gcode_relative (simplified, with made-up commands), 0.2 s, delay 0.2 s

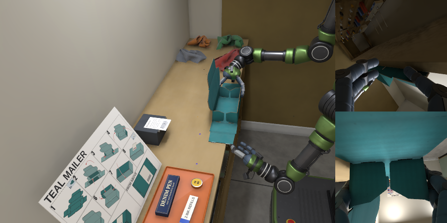R 519 -101 898, -5 84 -54, -100 -6 0, 115, tips 0 -74 145, 12 58 147, -12 58 150. L 450 206 827, 66 -75 0, 63 55 55, 45, tips 0 32 146, 12 -30 146, -12 -30 146. Base. Camera 388 1133 1674, 30 -76 -58, -95 -30 -10

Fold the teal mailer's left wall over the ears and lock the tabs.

T1 G91 G1 X-0.4 Y-0.2 Z0.2 A0.0 B0.0 C0.0 S100.3
T2 G91 G1 X10.9 Y-6.6 Z11.4 A-0.8 B0.1 C0.2 S44.6
